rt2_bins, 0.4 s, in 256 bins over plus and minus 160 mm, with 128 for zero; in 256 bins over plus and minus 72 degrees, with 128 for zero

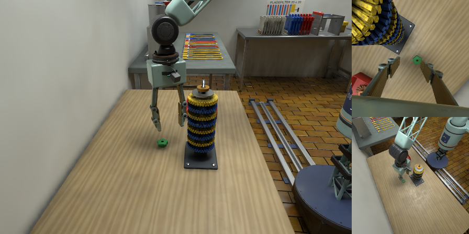R 955 236 109, -3 0 -100, 93 37 -3, 78. Camera 876 1003 561, 6 -87 -49, -100 -6 -2

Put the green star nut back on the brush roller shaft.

0 149 132 103 128 127 128 146
